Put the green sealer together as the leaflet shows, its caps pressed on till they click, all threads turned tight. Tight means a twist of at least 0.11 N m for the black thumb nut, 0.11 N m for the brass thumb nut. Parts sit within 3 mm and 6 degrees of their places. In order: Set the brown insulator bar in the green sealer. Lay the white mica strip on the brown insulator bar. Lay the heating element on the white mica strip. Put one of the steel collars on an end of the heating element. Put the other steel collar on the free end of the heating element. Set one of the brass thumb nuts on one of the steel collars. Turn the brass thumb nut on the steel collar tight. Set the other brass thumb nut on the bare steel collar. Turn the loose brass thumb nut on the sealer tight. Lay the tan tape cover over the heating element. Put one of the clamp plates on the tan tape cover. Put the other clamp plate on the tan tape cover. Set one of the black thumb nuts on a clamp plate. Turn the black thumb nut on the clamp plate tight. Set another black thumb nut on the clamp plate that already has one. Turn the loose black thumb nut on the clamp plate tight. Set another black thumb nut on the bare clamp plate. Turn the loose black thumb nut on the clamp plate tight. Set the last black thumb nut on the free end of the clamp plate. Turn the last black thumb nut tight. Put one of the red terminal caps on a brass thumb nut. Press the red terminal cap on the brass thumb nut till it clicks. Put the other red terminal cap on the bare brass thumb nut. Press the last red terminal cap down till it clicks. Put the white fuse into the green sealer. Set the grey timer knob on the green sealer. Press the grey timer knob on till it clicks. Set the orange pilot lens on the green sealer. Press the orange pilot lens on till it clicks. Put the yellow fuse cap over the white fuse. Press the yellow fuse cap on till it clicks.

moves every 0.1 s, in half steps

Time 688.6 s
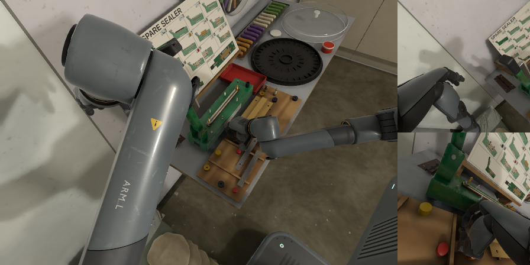C556 R525701379498600504445495584003t517531607i525557609m506544570r487541562e630645349 L458588323500600501574501433096t517513622i529394623m506393625r482393621e468583226

R500466506m500500497r500500497
R501454516500498500500m500500497r500500497
R506446540500496500500
R510446564500494500500i500496498m500500497r500501498e513468538
R510452578500492500500e511462542
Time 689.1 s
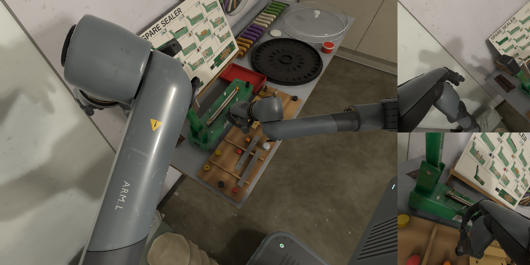C556 R527688390497600504442495582003t517531607i525557609m506544566r487541558e632640354 L458588323500600501574501433096t517513622i529394623m506393625r482393621e468583226

R510460583500492500500e507464538
R510466586500492500500e506466534
R511470588500492500500e503466534
R511474588500492500500e500466531
R511478588500494500500e496468527
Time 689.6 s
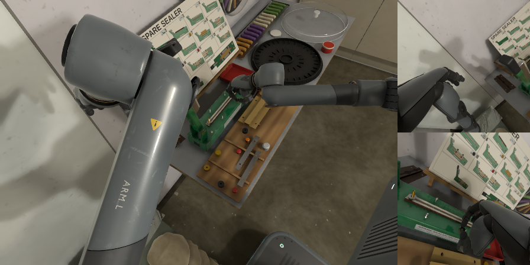C556 R530679413497600504436496577003t517531607i525557609m506544565r487542558e633631364 L458588323500600501574501433096t517513622i529394623m506393625r482393621e468583226

R510480586500494500500
R511484582501492501500
R510492566501494501500
R507496549500496500500
R503498528
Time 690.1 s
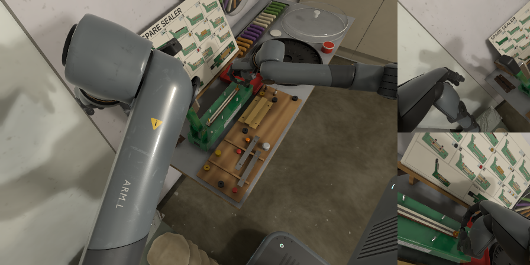C556 R532676432497600503432496573003t517531607i525557609m506544565r487542558e630624369 L458588323500600501574501433096t517513622i529394623m506393625r482393621e468583226

R501500510
R500502500
hold
R500502500
hold
hold
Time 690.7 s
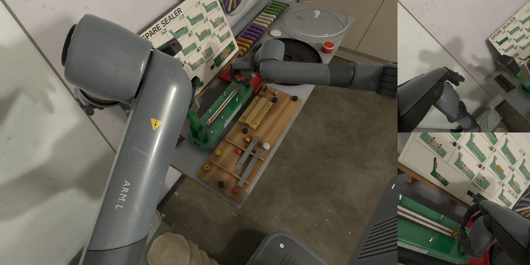C556 R532677432497600503432495573003t517531607i525557609m506544565r487542558e629624369 L458588323500600501574500433096t517513622i529394623m506393625r482393621e468583226

hold
R499502499
R497506497500498500500
R497512500
R499516501
R500524500
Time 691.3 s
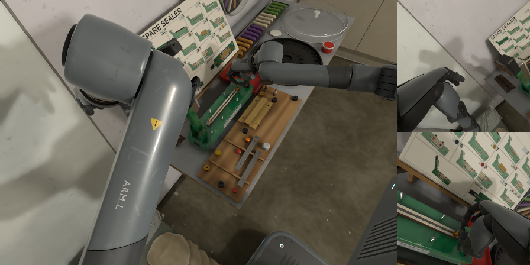C556 R531679432497600503432495573003t517531607i525557609m506544565r487542558e628625369 L458588323500600501574501433096t517513622i529394623m506393625r482393621e468583226

R501530499
R501526499
R500516500
R500510500
R500506500t501503499
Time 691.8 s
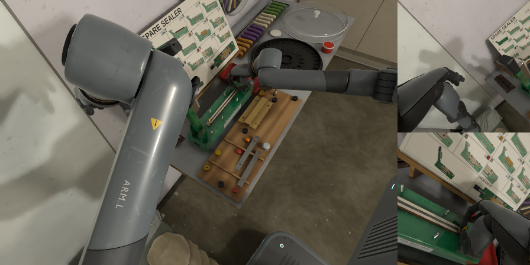C556 R532685432497600503432496573003t517531607i525557609m506544565r487542558e627627368 L458588323500600501574501433096t517513622i529394623m506393625r482393621e468583226

Rt500501500i500499500
Rt500499500i500501500
Rt500498500i500502500
Rt500497500i500503500
Rt500495500i501507500m500500503r500499503
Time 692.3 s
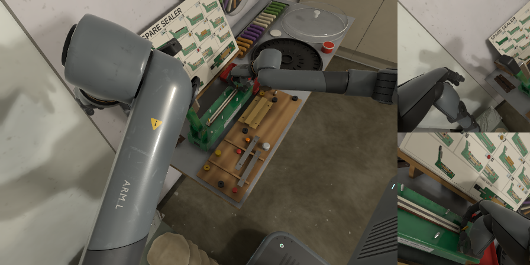C556 R532685432497600503432495573005t517529607i525558609m506544565r487542558e627627368 L458588323500600501574501433096t517513622i529394623m506393625r482393621e468583226

Rt500498500m500500506r500499505
Rm500500506r500499506
Rt500501500i500502500m500500506r500500505
R500498500t500501500m500500504r500500504
R500490497
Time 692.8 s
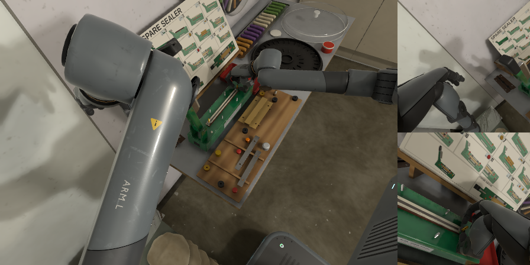C556 R532685432497600503432495573010t517528607i526564609m506544573r487540565e627627368 L458588323500600501574501433096t517513622i529394623m506393625r482393621e468583226

R497480492500498500500
R491476477500494500500m500500501
R484476462500492500500
R479482448500488500500
R474488441499486499500
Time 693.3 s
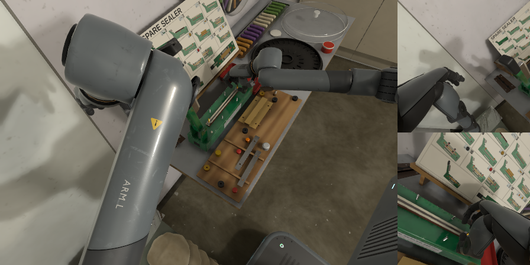C556 R528680424496600503427495568010t517528607i526565609m506544575r487540566e629626368 L458588323500600501574500433096t517513622i529394623m506393625r482393621e468583226

R479496448499488499500e501498501
R483500460500490500500
R490500479500494500500
hold
hold
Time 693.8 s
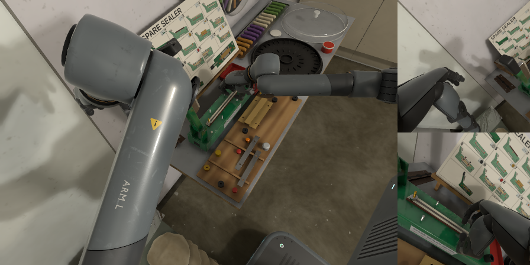C556 R524679416497600503422496563010t517528607i526565609m506544575r487540566e629626368 L458588323500600501574501433096t517513622i529394623m506393625r482393621e468583226

hold
Rt500500501i500501502
Rt500494507i501509510
Rt499479515i502525516
Rt500466514i503533513
Rt500466507i503529504
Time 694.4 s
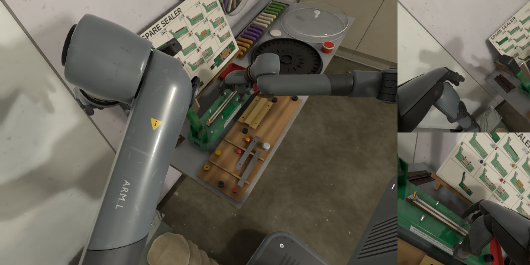C556 R524679416497600503422496563050t516502623i528595626m506544575r487540566e629626368 L458588323500600501574501433096t517513622i529394623m506393625r482393621e468583226

Ri502517498
hold
hold
hold
R500498500i500498501
R500486500t500505502i499489502
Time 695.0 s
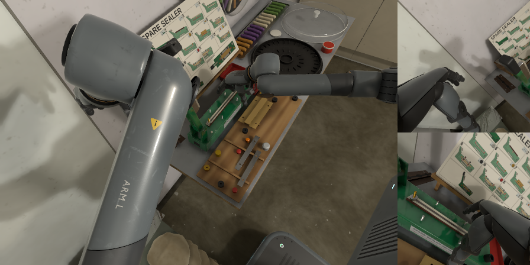C556 R524679416497600503422496563070t517487622i529605624m506544575r487540566e629626368 L458588323500600501574500433096t517513622i529394623m506393625r482393621e468583226

R501472499t500511502i498483502
R504452499
R508436497t500511500i499491499
R518424484t500510500i499491500
R525424466500498500500t500510500i499490500
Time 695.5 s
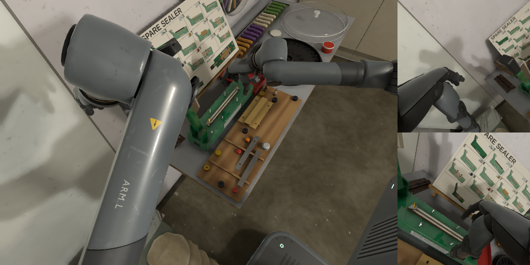C556 R527663413497600503422495563044t517504624i527584625m506544575r487540566e633622370 L458588323500600501574500433096t517513622i529394623m506393625r482393621e468583226

R515446436499496499500t500512500i499489500
R498472411499492499500t500511500i499489500
R483498404499488499500t500509500
R472516404499486499500t500508500i500494500
R466528407499482499500t500508500i500496500
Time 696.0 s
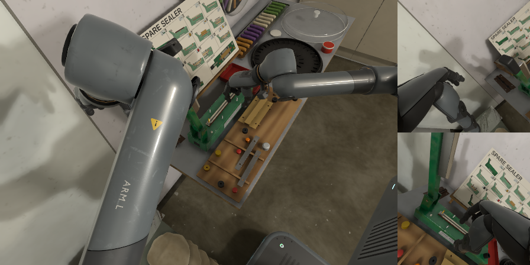C556 R524660389497600502416496555023t517518624i526571625m506544575r487540566e636623368 L458588323500600501574500433096t517513622i529394623m506393625r482393621e468583226

R464534411499480499500t500498499i500496499e473522493
R462538414499478499500t500502499i499493498m500500498r500500499e470522493
R459542417499476499500t500504500i500500499m500501500r500500501e465526490
R457548421500474500500t500505500i500498500m500500499r500499500e462526487
R455552424500472500500t501506500i500497500m500500498r500500498
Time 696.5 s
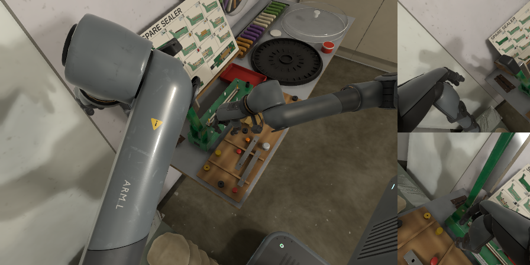C556 R513672366498600502406498534016t517523623i525566624m506544574r487540566e627630366 L458588323500600501574501433096t517513622i529394623m506393625r482393621e468583226

R452556429499474499500t500504499m500500497r500500497
R450558434499474499500t500501500i501503501m500500501r500500501
R450560442499476499500
R452558455499482501500m500500503
R459552470499488501500i500502500
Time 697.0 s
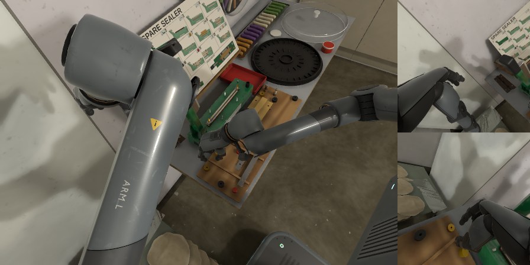C556 R499688351499600500401499514015t517524623i525568625m506544575r487540567e614636361 L458588323500600501574501433096t517513622i529394623m506393625r482393621e468583226

R469540483
R483524492500498500500
R493510496
hold
R500500500
hold
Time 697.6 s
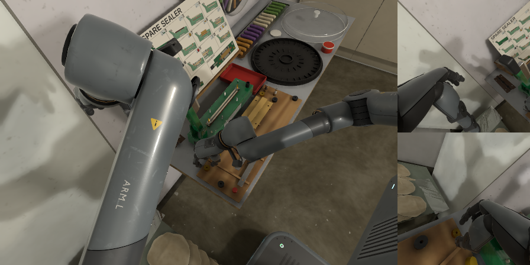C556 R495693349499600500401499512015t517524623i525569625m506544575r487540567e609638358 L458588323500600501574501433096t517513622i529394623m506393625r482393621e468583226

hold
hold
R500508500
R500516500
R500520500
R499520501
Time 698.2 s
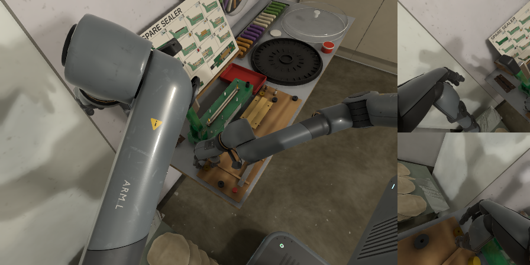C556 R495696349499600500401499512015t517524623i525569625m506544575r487540567e608639358 L458588323500600501574501433096t517513622i529394623m506393625r482393621e468583226

R500516500
R500510500t500503500i500497500
R500504500500498500500t500505500i500495500
hold
Rt500505500i500494500
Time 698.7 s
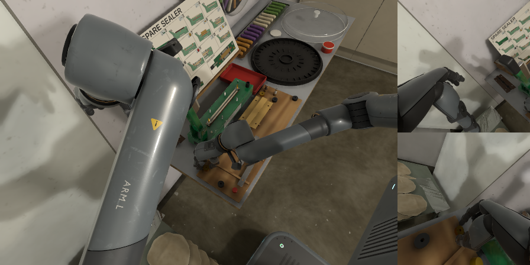C556 R495697349499600500401499511010t517528623i525567625m506544575r487540567e608639357 L458588323500600501574501433096t517513622i529394623m506393625r482393621e468583226

Rt500504500i500493499
Rt500504500i500493499
Rt500499500i500496499
Rt500504499i499493498m500500499r500500499
Rt501509497i499488496m500500497r500500497
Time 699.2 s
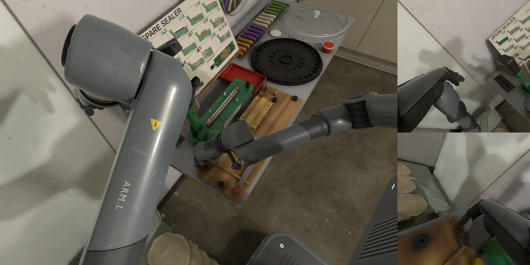C556 R495697349499600500401499511007t517530624i525563625m506544575r487540566e608639357 L458588323500600501574501433096t517513622i529394623m506393625r482393621e468583226

R503502500t502513496i499486495
R503494500m500500497r500500497
R504484501m500500497r500500497
R511466506m500500497r500500497
R524454510m500500497r500500497
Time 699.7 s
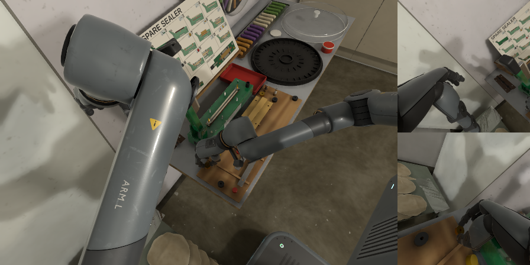C556 R497692350499600501401499511006t516531623i525562625m506544570r487540561e610638358 L458588323500600501574500433096t517513622i529394623m506393625r482393621e468583226

R538442524500502500500
R547436544t503512497m500500497r500500497e548464537
R545440562500506500500e547458538
R538448575500510500500
R527460583499516499500m500500497r500501499
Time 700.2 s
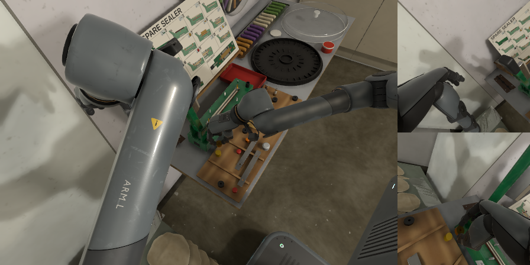C556 R508677365499600501402499518006t516531623i525562625m506544566r487540558e622629367 L458588323500600501574501433096t517513622i529394623m506393625r482393621e468583226

R516468589499524499500
R504476586501530499500
R493484578501532499500m500501499r500501499
R480492565500532500500
R472498554500530500500
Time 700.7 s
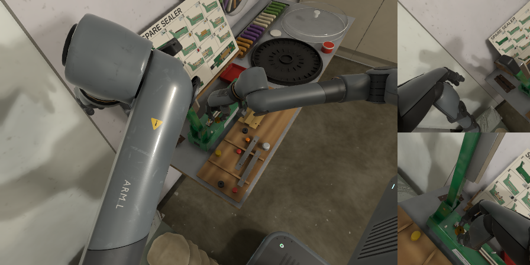C556 R507673386500600500410500544006t516531623i525562625m506545563r487542557e620627369 L458588323500600501574501433096t517513622i529394623m506393625r482393621e468583226

R463502534503522500500
R462504518503516500500
R472502506
R487502501
hold
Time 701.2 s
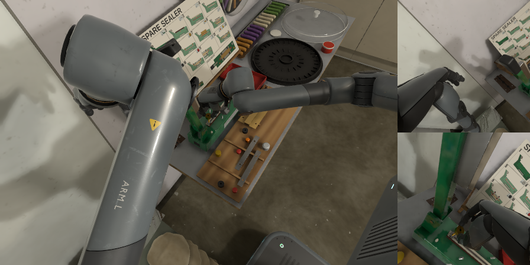C556 R500673390500600501415500553006t516531623i525562625m506545563r487542557e611628368 L458588323500600501574501433096t517513622i529394623m506393625r482393621e468583226

R501500499
hold
hold
hold
R500504500
R501506499t504513496r500501499
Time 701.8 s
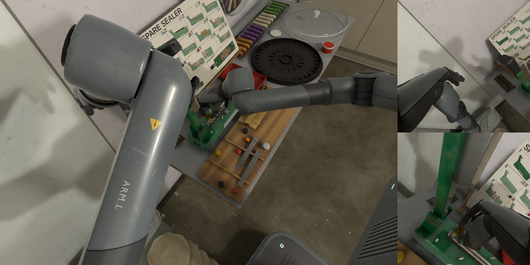C556 R500674390500600501415499553006t516531623i525562625m506545563r487542557e611628367 L458588323500600501574500433096t517513622i529394623m506393625r482393621e468583226

R501510499
R501514499
R500522500
R500526500
R500520500
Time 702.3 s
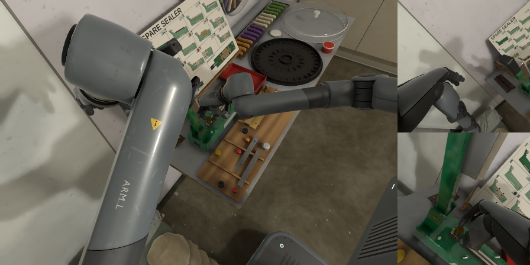C556 R500679390500600501415499553006t517531623i525562625m506545563r486543556e611630366 L458588323500600501574500433096t517513622i529394623m506393625r482393621e468583226

R500510500t502510497i499490497
Rt501503499i500497499
Rt500499500i500501500
Rt500499500i500501500
Rt500498500i500502500
Rt500498500i500502500
Rt500496500i500504500
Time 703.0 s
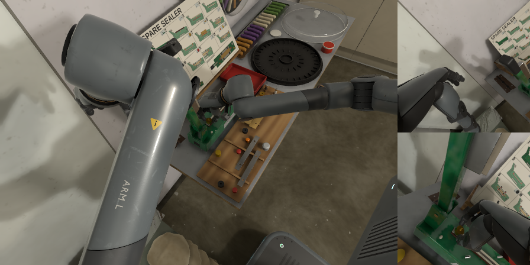C556 R500680390500600501415499553011t516528623i525565625m506545563r486543556e611630366 L458588323500600501574500433096t517513622i529394623m506393625r482393621e468583226

Rm500500501r500500501
Rm500499505r500499505
R503500500t501499500m500500506
R516504510499500501500m500500506r500499505
R523508520499500504500m500500506r500499505
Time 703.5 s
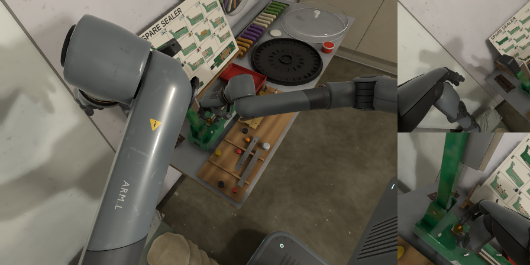C556 R502681392499600501415499553015t517525623i525568625m506545570r487541561e612630366 L458588323500600501574500433096t517513622i529394623m506393625r482393621e468583226

R501508521500500506500m500499505r500499505
R473502513501502504500r500499504
R463500480501500504500m500500502e473504496
R474500449501500504500m500500501e490510490
R503498449t502501500r500500501
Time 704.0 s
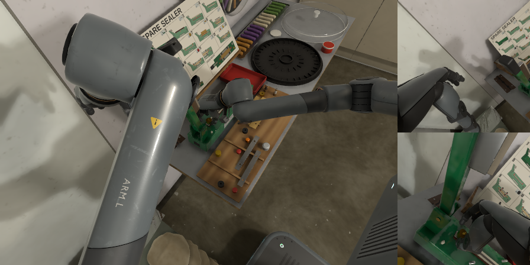C556 R497681388495600501415495553017t515522623i525568625m506544575r487540566e610631365 L458588324500600501574500433096t517513622i529394623m506393625r482393621e468583226

R530498473500500503500t503504500
R538502518t501501500
R527502549
R497502551
R472502528 L501500504
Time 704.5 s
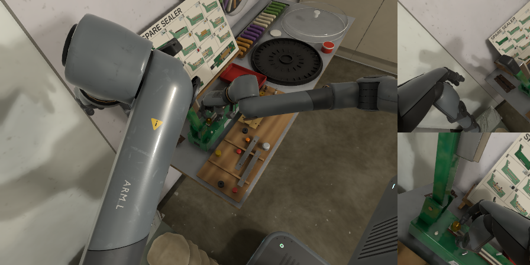C556 R501681394494600501415494553015t517524623i525569625m506544575r487540567e615631366 L458588323500600501574501433096t517513622i529394623m506393625r482393621e468583226

R463498483
R473498448 L497500494
R503498446
R531498472t503504500
R538500518 L501500501
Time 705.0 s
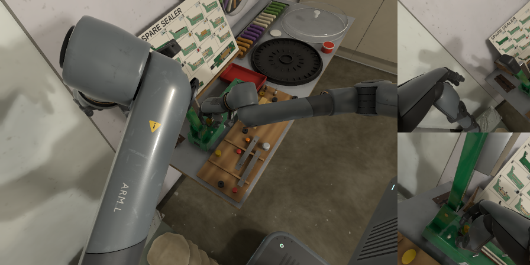C556 R502681386494600502415494553016t517524623i525568625m506544575r487540567e614633364 L458588323500600501574501433096t517513622i529394623m506393625r482393621e468583226

R524500552
R497502551e487482516
R472502526
R463498483 L500500500
R474498449 L499500496
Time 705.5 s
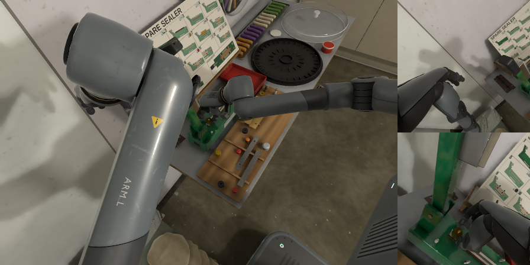C556 R498682391495600501416495553018t514521624i525568625m506544575r487540567e611631366 L458588324500600501574500433096t517513622i529394623m506393625r482393621e468583226

R504498448
R530498473
R535500518
R526502551
R497502551 L500500503
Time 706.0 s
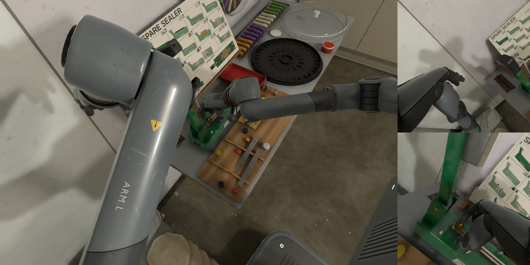C556 R503681392494600502416494553016t517524624i526570625m506544575r487540567e616631365 L458588323500600501574501433096t517513622i529394623m506393625r482393621e468583226

R472500526
R463498480
R474500449
R503498449
R530498473e533502501
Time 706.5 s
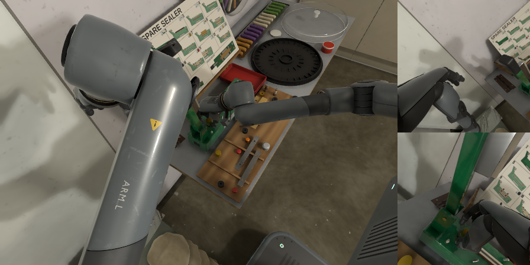C556 R499681386494600501416494553016t517524624i525568625m506544575r487540567e612633364 L458588323500600501574501433096t517513622i529394623m506393625r482393621e468583226

R538500518
R527502552
R497502551
R470500524
R465498482 L500500500
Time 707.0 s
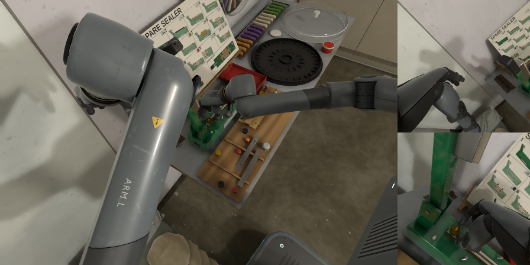C556 R499681394494600501415494553015t517524624i525568625m506544575r487540567e613630366 L458588324500600501574500433096t517513622i529394623m506393625r482393621e468583226

R474498449 L499500496
R503498449
R530498473
R537502517
R526502551
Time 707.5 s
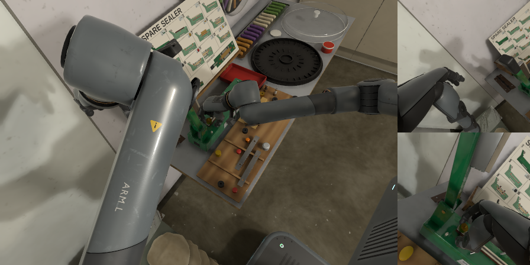C556 R502681388494600501415494553017t517524624i526572626m506544575r487540567e616632364 L458588323500600501574501433096t517513622i529394623m506393625r482393621e468583226

R497502551
R472500526
R462498482
R474498449e480508492
R503498449e511508494
